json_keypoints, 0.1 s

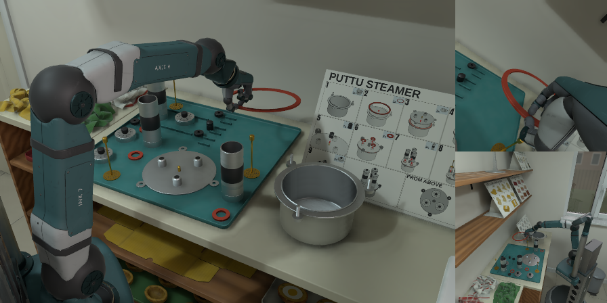R 542 266 198, 8 10 -99, 91 39 11, 0, tips 17 35 107, 18 56 109, 7 45 63. Base. Camera 60 -690 781, 35 75 -56, 90 -43 -2
{"arm": {"points": [532.1, 254.5, 317.3, 532.3, 262.4, 197.1, 550.9, 270.3, 199.4], "thumb": [17.1, 35.4, 106.5], "index": [18.2, 56.3, 109.4], "middle": [6.7, 45.2, 63.1]}, "base": [0.0, 0.0, 0.000]}

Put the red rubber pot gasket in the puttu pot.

{"arm": {"points": [521.4, 220.7, 342.7, 524.2, 231.7, 222.8, 543.2, 238.4, 225.6], "thumb": [19.2, 47.5, 100.5], "index": [22.0, 42.7, 99.4], "middle": [6.7, 44.7, 63.5]}, "base": [0.3, 0.0, 0.000]}
